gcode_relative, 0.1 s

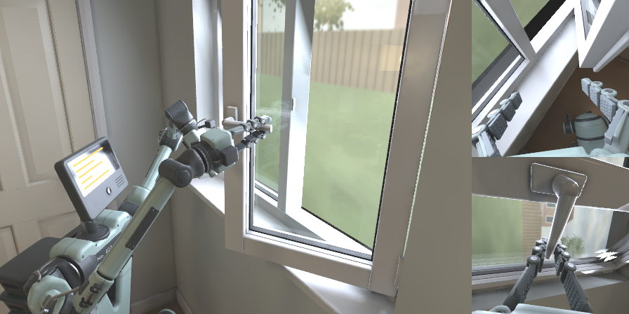R 624 -37 1489, 58 78 24, -4 -27 96, 16. L 437 215 1267, 61 0 -79, 0 -100 0, 116. Camera 762 -812 1686, -24 91 -33, 97 25 0

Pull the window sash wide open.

T1 G91 G1 X0.8 Y-22.7 Z0.0 A-0.1 B-0.1 C4.1 S0.0
T2 G91 G1 X0.0 Y0.1 Z0.0
